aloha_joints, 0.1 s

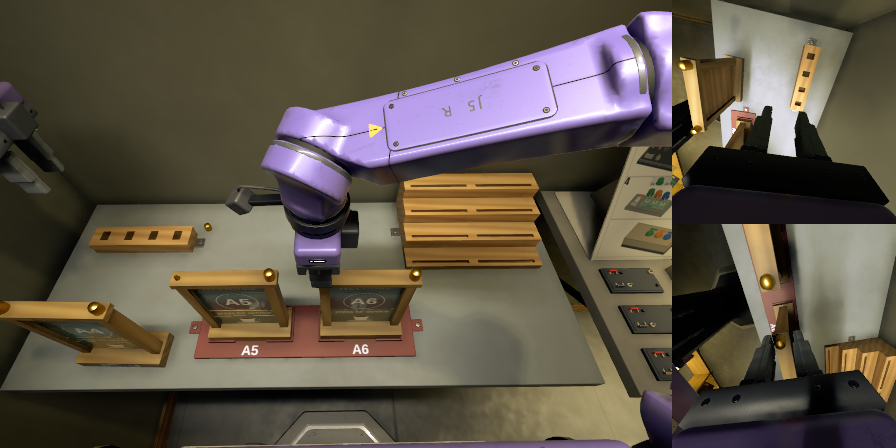R joints 133 16 70 115 103 82 -28, 342 16 243, 0 0 -100, 100 -1 0, 28. L joints 135 73 60 96 -31 -128 -24, 472 428 302, 0 1 -100, 100 -1 0, 34. Torso joints 730. Head -1 54. Camera 123 -1 656, 58 -1 -81, -2 -100 0
[2.362, 1.279, 1.045, 1.677, -0.542, -2.236, -0.414, 0.36, 2.313, 0.285, 1.214, 2.011, 1.791, 1.435, -0.497, 0.30, 0.730, -0.016, 0.951]

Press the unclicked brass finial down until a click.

[2.362, 1.280, 1.045, 1.678, -0.543, -2.235, -0.414, 0.36, 2.310, 0.284, 1.211, 2.014, 1.787, 1.429, -0.493, 0.30, 0.731, -0.016, 0.951]
